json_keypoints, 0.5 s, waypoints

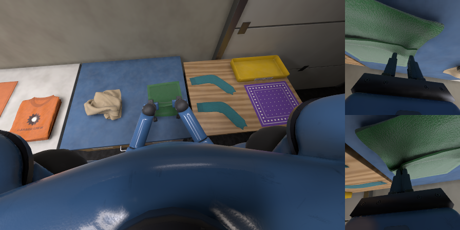R 518 -91 854, 61 0 -79, 0 100 0, 4. L 513 97 849, 61 0 -79, 0 100 -1, 31. Base. Head -6 67. Camera 88 -6 1620, 38 -4 -92, -11 -99 0
{"right": {"points": [443.9, -90.9, 948.5, 517.6, -103.1, 853.8, 517.6, -78.7, 853.8]}, "left": {"points": [439.8, 96.9, 944.1, 513.0, 121.9, 849.0, 513.2, 71.2, 849.3]}, "base": [0.0, 0.0, 0.000], "head": [-0.106, 1.174]}

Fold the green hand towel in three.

{"right": {"points": [447.8, -90.4, 951.8, 518.9, -101.1, 855.2, 518.9, -80.8, 855.1]}, "left": {"points": [437.0, 97.8, 946.1, 510.4, 127.3, 851.0, 510.5, 67.5, 851.4]}, "base": [0.4, 0.0, 0.000]}
